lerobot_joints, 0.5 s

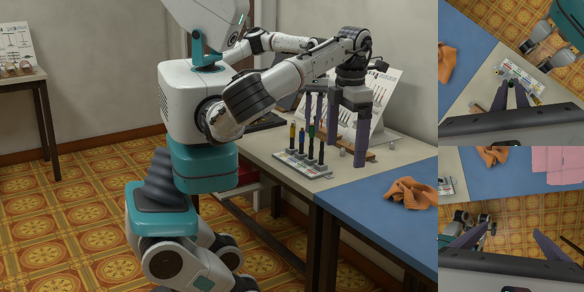R joints 13 118 12 111 126 -102 25, 306 -405 243, 0 0 -100, 0 -100 0, 128. L joints 107 23 -92 94 -63 84 -50, 412 11 136, -13 -22 -97, -86 51 0, 18. Torso joints 193. Base. Camera -241 -1393 718, 22 90 -39, 97 -24 -2
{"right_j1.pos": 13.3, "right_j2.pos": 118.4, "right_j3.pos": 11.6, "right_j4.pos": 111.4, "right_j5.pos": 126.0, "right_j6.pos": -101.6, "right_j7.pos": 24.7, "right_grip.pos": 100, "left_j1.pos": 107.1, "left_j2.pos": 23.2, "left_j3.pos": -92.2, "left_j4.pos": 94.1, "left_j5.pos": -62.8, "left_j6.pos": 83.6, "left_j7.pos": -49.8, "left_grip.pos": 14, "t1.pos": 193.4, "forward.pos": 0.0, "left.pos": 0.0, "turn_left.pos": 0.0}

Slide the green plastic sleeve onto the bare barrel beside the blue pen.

{"right_j1.pos": 13.3, "right_j2.pos": 118.4, "right_j3.pos": 11.6, "right_j4.pos": 111.4, "right_j5.pos": 126.0, "right_j6.pos": -101.6, "right_j7.pos": 24.7, "right_grip.pos": 100, "left_j1.pos": 103.9, "left_j2.pos": 23.7, "left_j3.pos": -94.0, "left_j4.pos": 95.9, "left_j5.pos": -65.9, "left_j6.pos": 80.4, "left_j7.pos": -49.6, "left_grip.pos": 0, "t1.pos": 193.5, "forward.pos": 0.0, "left.pos": 0.0, "turn_left.pos": 0.0}
